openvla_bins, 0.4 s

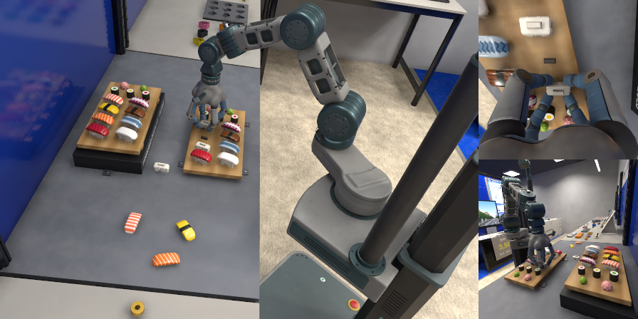R -110 -124 1318, -13 76 63, -42 -62 67, 35, tips 0 -26 157, 27 0 157, 0 27 157, -28 0 157. Base. Camera 1660, 13 -73 -67

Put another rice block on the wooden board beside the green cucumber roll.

128 132 132 128 128 128 32 128 128 128 128 128 128 128 128 128 128 128 128 128 128 128
